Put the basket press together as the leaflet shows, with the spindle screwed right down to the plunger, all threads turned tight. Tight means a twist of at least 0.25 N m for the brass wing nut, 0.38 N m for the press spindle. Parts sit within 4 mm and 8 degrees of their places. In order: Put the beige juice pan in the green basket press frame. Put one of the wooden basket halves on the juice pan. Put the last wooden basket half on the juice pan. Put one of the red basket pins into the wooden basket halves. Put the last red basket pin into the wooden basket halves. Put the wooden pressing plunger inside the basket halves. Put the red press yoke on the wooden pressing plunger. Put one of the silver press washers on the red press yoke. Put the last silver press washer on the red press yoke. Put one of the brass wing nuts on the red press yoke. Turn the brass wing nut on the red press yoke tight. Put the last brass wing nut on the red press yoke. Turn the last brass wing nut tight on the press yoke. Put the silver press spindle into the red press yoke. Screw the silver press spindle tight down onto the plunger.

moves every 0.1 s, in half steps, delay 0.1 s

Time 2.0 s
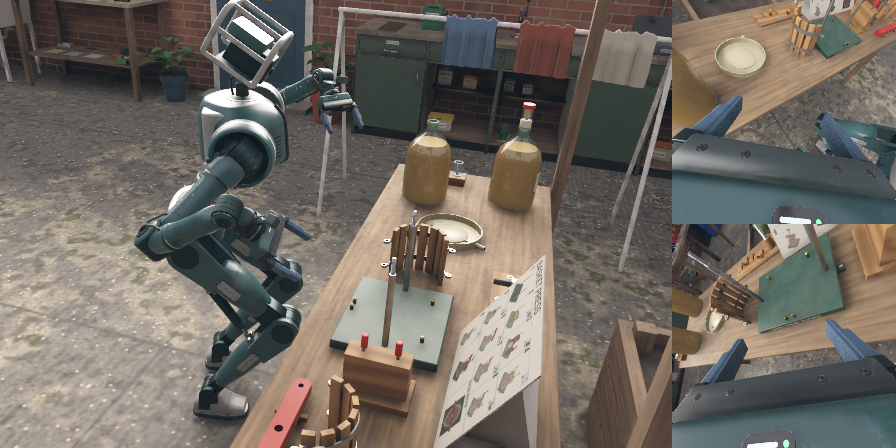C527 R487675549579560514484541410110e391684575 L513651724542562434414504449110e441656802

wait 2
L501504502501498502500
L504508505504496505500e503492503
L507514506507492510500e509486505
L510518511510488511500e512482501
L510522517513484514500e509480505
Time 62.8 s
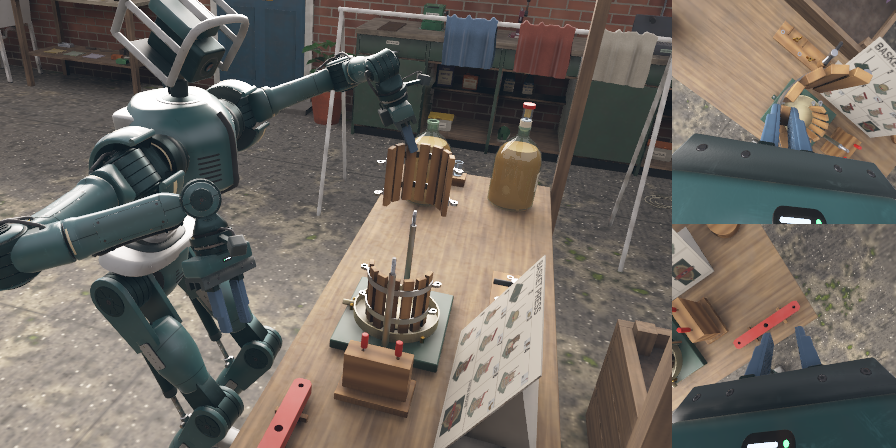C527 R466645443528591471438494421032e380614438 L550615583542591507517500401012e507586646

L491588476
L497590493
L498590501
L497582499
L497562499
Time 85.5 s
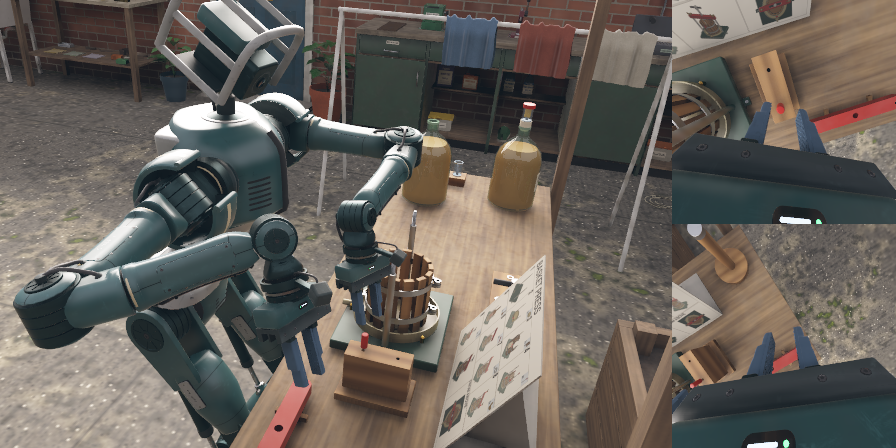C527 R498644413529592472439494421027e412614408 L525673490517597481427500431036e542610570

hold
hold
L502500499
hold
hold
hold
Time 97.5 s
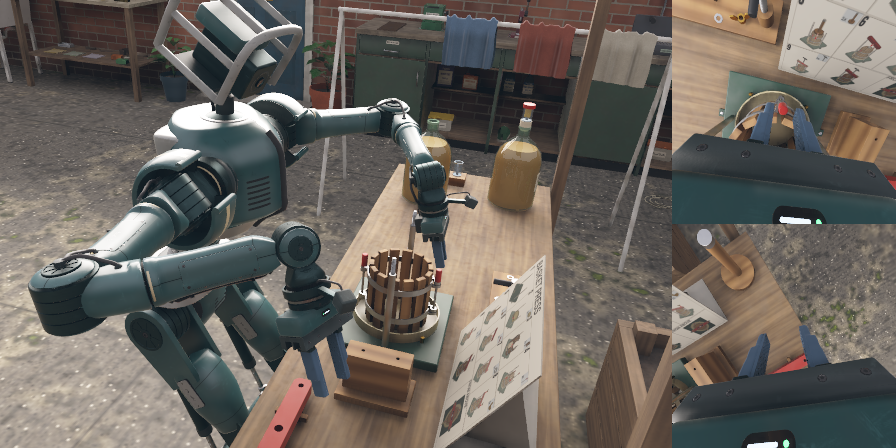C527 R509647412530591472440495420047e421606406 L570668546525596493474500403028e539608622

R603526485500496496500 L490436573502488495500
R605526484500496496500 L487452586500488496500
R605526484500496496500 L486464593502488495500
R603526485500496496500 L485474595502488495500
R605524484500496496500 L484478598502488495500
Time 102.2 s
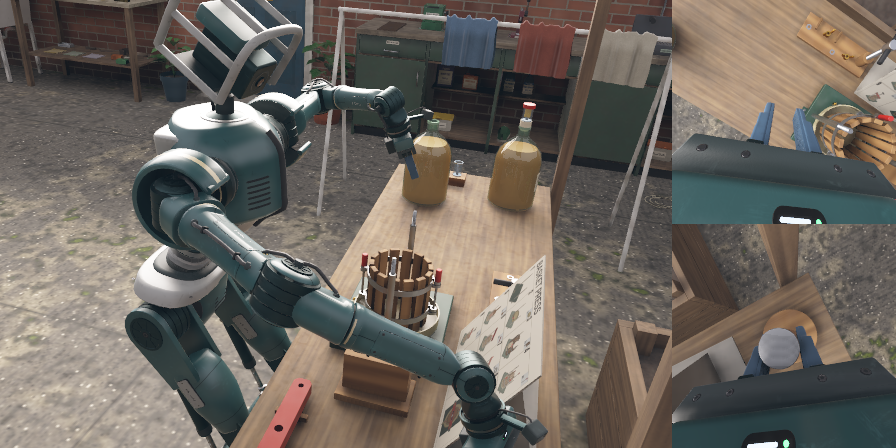C527 R578689402539589477447500415034e487615425 L558644615540591508506505400028e489610667

R500476500
R500486500
hold
hold
hold
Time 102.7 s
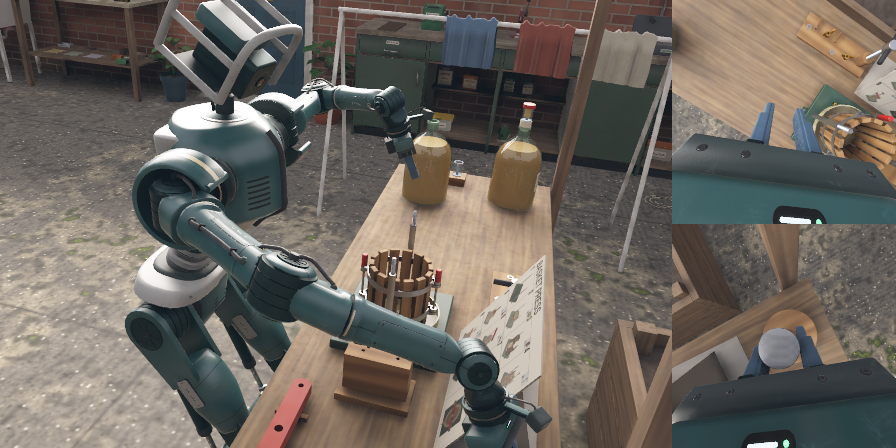C527 R578684402539589477447501415034e486612424 L558644615540591508506505400028e489610667

R500466500500496500500
R501432502500492500500
R501404502500488500500
R501396502500486500500
R503390501499486498500
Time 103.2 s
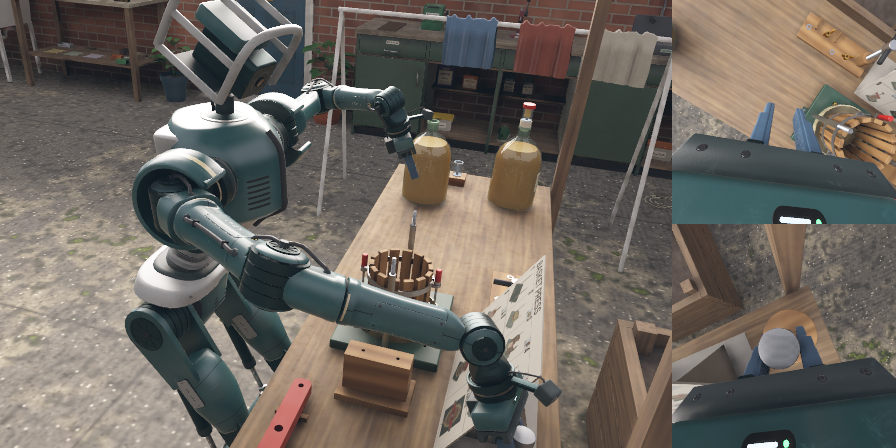C527 R578669402540589479453500412034e483606422 L558644615540591508506505400028e489610667

R503390503499486498500
R501390502500488500500
R501390502500488500500e500454509
R503388505499486498500e501452513
R499394512499486498500
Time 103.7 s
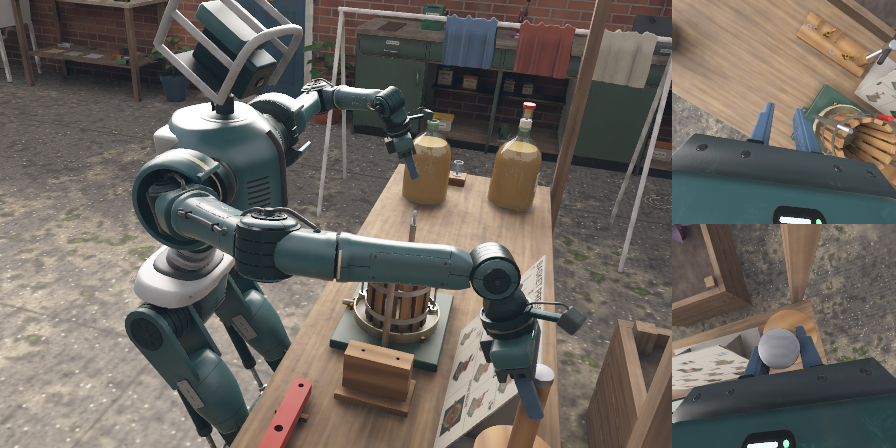C527 R578639403542589485465500406034e481594422 L558644615540591508506505400028e489610667

R490410540500486500500
R484430569500486500500
R478456592499488498500
R475474602502488499500
R474484605502486499500
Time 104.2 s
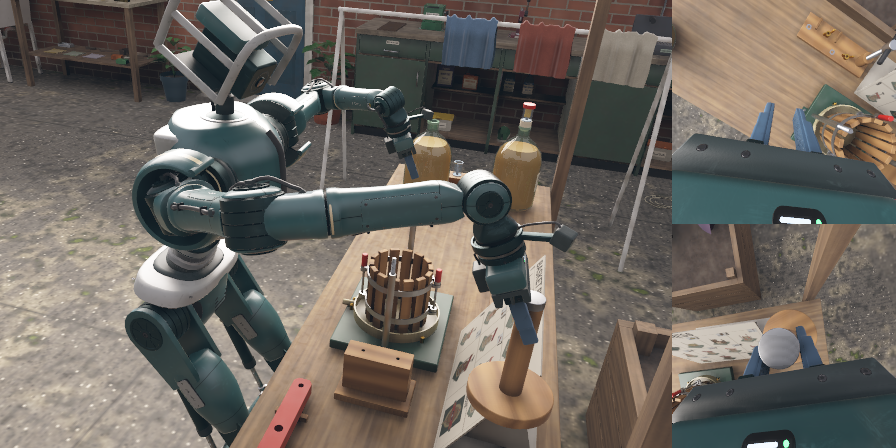C527 R574620420544589489477500403034e477584423 L558644615540591508506505400028e489610667

R474484605500486500500
R473484607500486500500
R473482607500486500500e496474511
R474484605501486502500
R473482607501486502500
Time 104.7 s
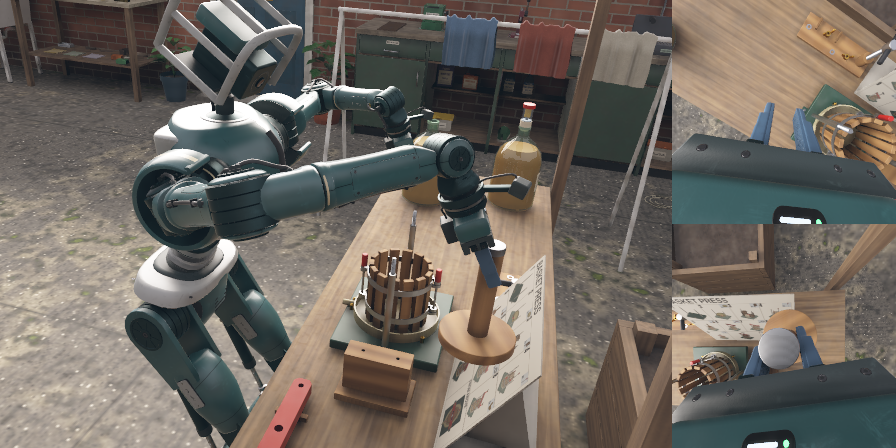C527 R567616448545589495490500400034e473579423 L558644615540591508506505400028e489610667

R473482607502486499500
R474484605502486499500
R474482607500486500500
R474482607500486500500e519470535
R474482605500488500500
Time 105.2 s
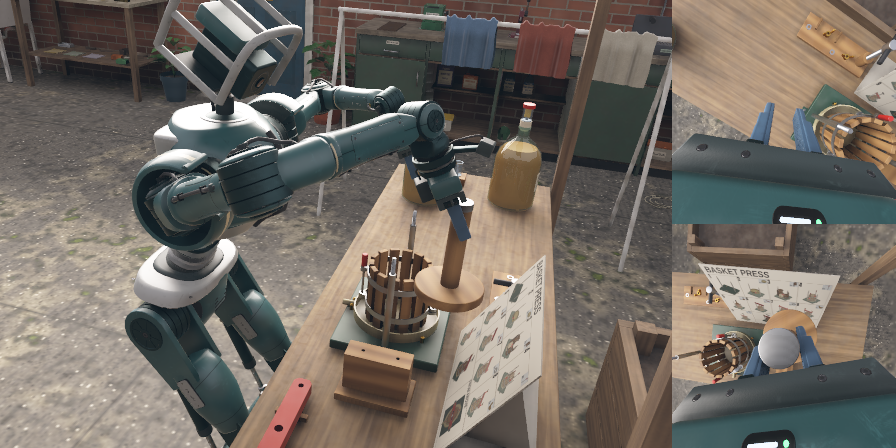C527 R560612477545589502503500400034e476573429 L558644615540591508506505400028e489610667

R471482604500488500500
R472482606500486500500
R474482605500486500500
R474482605500486500500
R473482603499486498500
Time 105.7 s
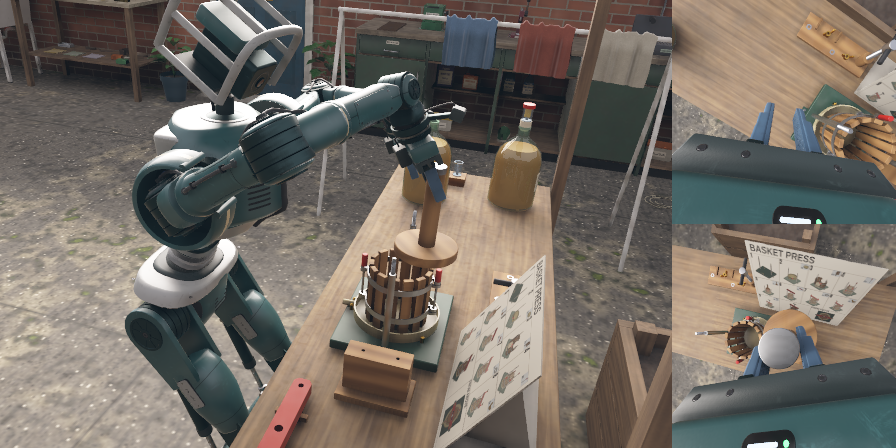C527 R552608506544589507516500401034e482566441 L558644615540591508506505400028e489610667

R474482605502486499500e520474561
R474482605502486499500e518474567
R474484605500486500500
R475492602500486500500
R477520588500486500500
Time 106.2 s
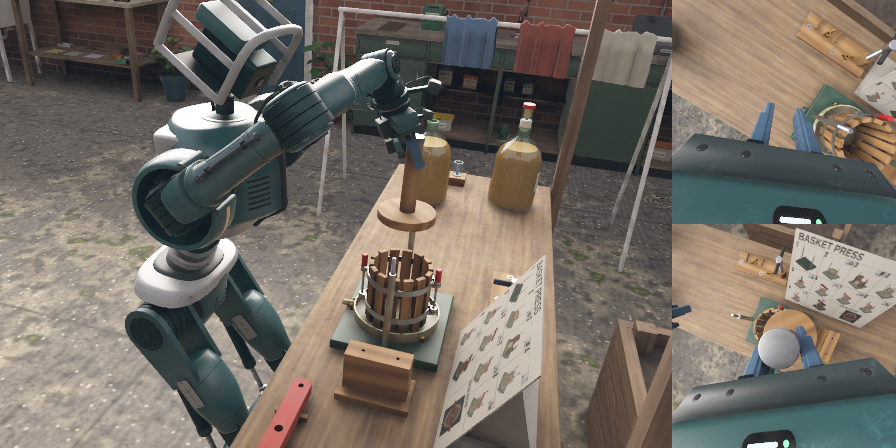C527 R544604535543589513529500404034e488560458 L558644615540591508506505400028e489610667

R480552571501486497500
R489584538500486500500
R495600513500486500500
R498608501500486500500
R497600499500488500500
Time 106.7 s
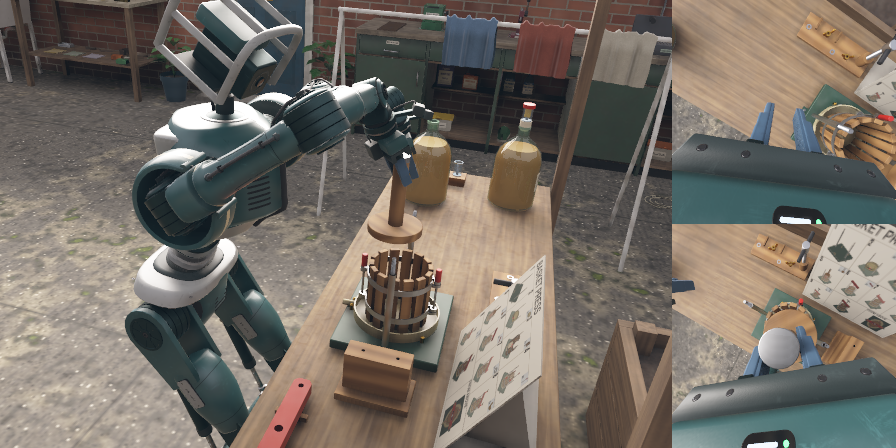C527 R541623548542589519541500409034e495564467 L558644615540591508506505400028e489610667

R496578500499490503500e518526501
R497552499499494503500
R497524499
R497504499500498500500
hold
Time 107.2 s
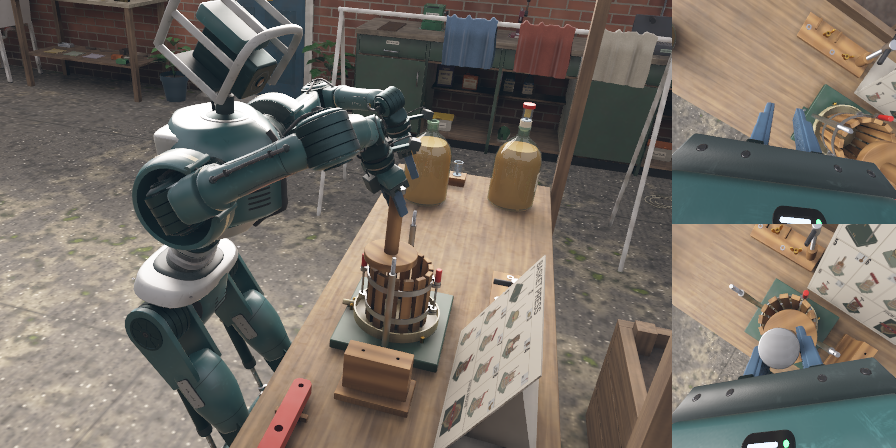C527 R541639548540589521547500412034e499571467 L558644615540591508506505400028e489610667

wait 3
R500498500
hold
R500498500
hold
R500496500
hold
R503498503
R520502515
R536508525
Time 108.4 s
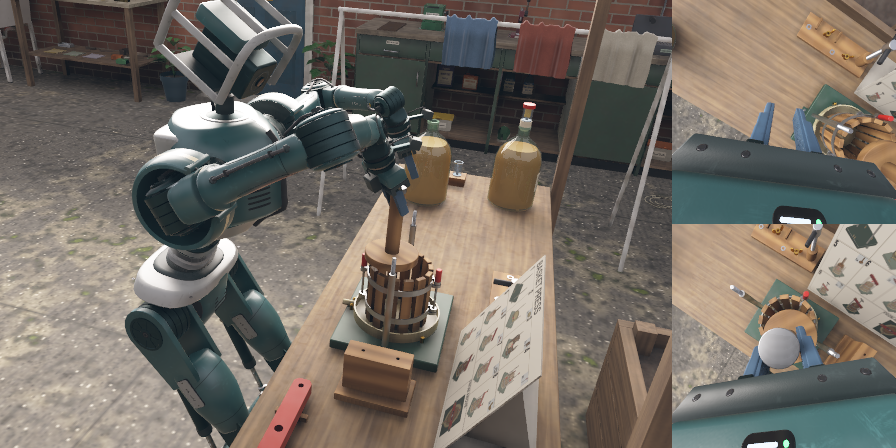C527 R542639549540589522547500412034e499571467 L558644615540591508506505400028e489610667

R536514525
R525518517
R512516508
R503512501
hold
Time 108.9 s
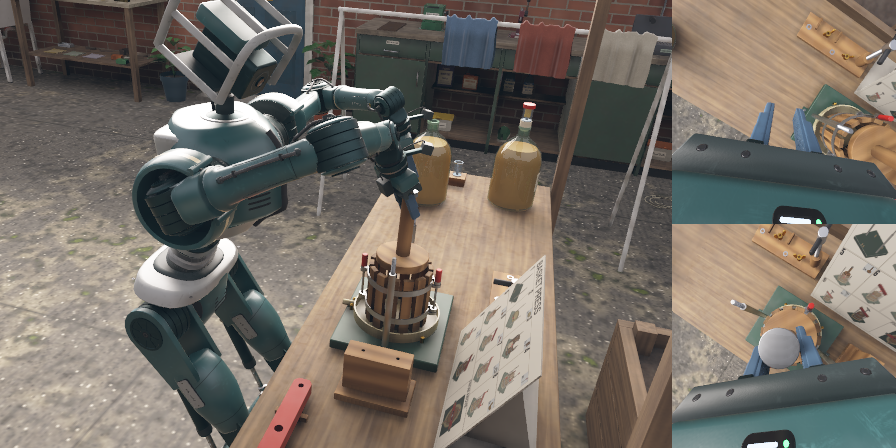C527 R549643554540589522547500412034e503576473 L558644615540591508506505400028e489610667

hold
hold
R498500501
R498502501
R500506500
R500508500
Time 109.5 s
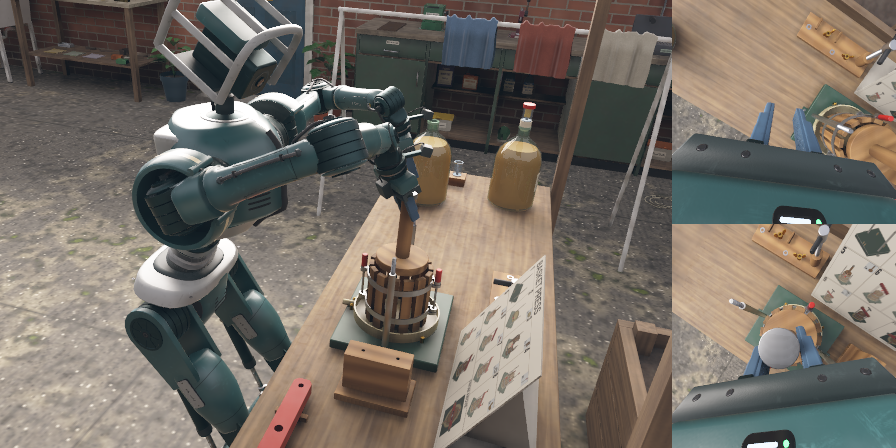C527 R549644554540589522547500412034e503576473 L558644615540591508506505400028e489610667

R500506500
R497506499
R499504498
hold
R500498500
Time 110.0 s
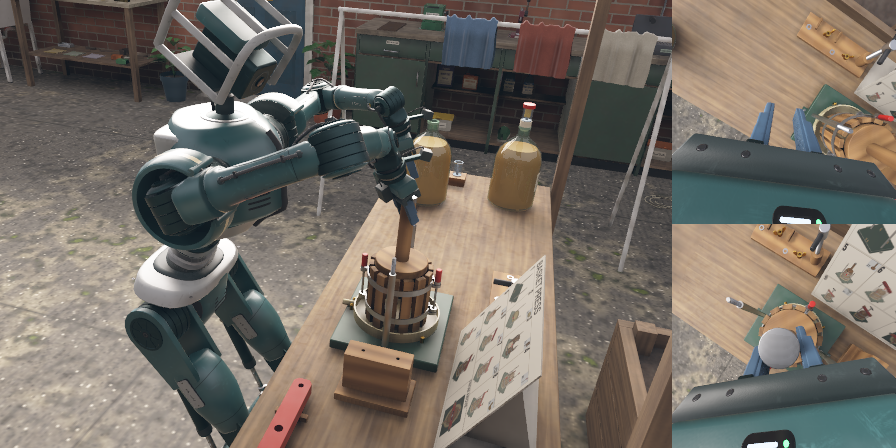C527 R549647554540589522547500412034e504577473 L558644615540591508506505400028e489610667

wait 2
R500528500
R500558500
R500572500
R500570500
R499572498498500501500e511526519
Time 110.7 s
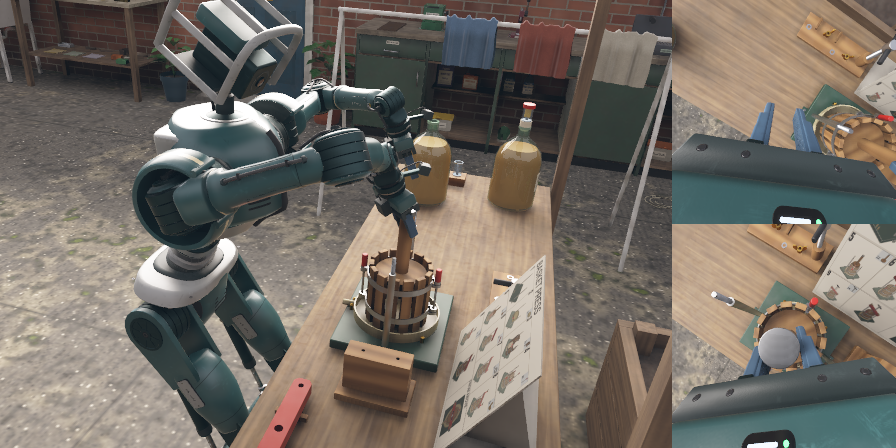C527 R549657554540589522547500412034e506582474 L558644615540591508506505400028e489610667

R500568500e511528519
R500562500e511532515
R499556498
R497544499
R498528501
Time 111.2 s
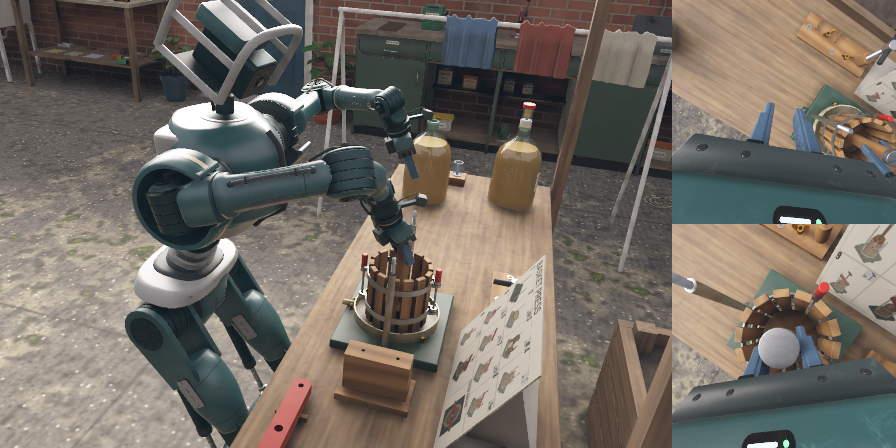C527 R549676554540589521547500412034e509591478 L558644615540591508506505400028e489610667

R498516501
R499508498
hold
hold
R500498500
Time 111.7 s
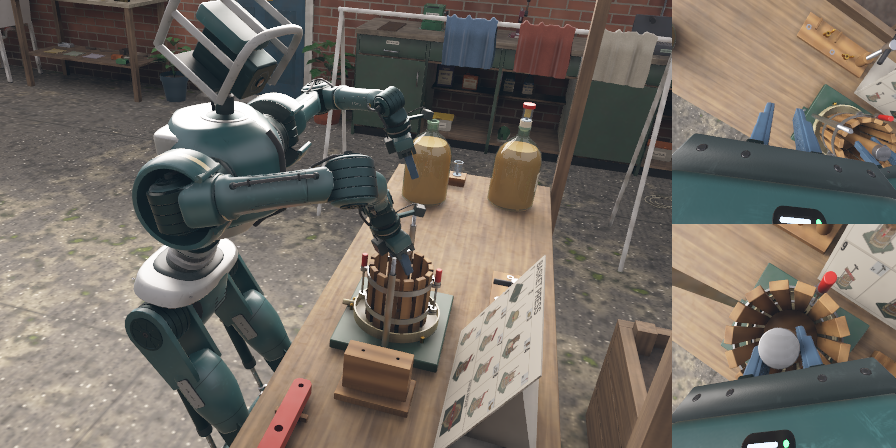C527 R549681554540589521547500412034e510594479 L558644615540591508506505400028e489610667

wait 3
R500500500
R500502500499500498522
R500502500
R498500501500500500500
hold
hold
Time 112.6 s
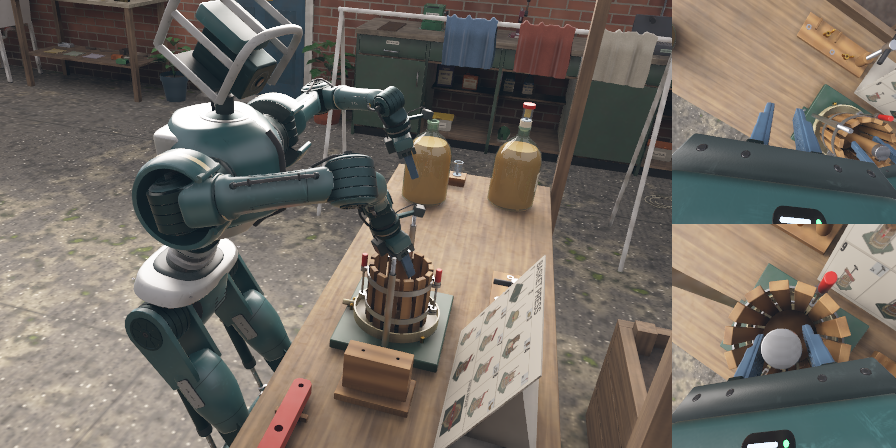C527 R549681554540589521547499412055e510594480 L558644615540591508506505400028e489610667

hold
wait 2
R500470500
R500436500
R499410498500498500500
R497402495500494500510e480444476
